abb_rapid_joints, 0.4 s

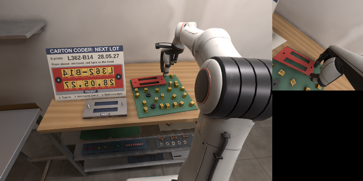R joints 10 13 90 -5 52 -30, 695 -70 119, -7 0 -100, 100 2 -7, 17, tips 29 33 177, 30 80 178, 9 62 105, -14 57 94, -31 56 87. Torso joints 381. Base. Camera 24 151 593, 73 -5 -68, -7 -100 0
MoveAbsJ [10.4,13.4,89.8,-4.6,52.3,-29.8], vmax, fine, tool0;
g_MoveTo 16.9;
Set_thumb [28.9,33.0,177.0];
Set_index [29.6,80.4,178.1];
Set_middle [8.6,61.9,105.4];
Set_ring [-13.8,56.9,94.0];
Set_little [-31.0,55.7,87.2];
Set_torso [381.0];
Set_base [0.0,0.0,0.0];

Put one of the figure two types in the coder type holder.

MoveAbsJ [16.4,20.2,82.6,-0.1,52.2,-37.9], vmax, fine, tool0;
g_MoveTo 16.7;
Set_index [29.6,80.6,178.2];
Set_middle [8.5,61.2,105.7];
Set_ring [-13.8,56.9,93.8];
Set_little [-31.2,55.4,87.0];
Set_base [-0.1,0.0,0.0];
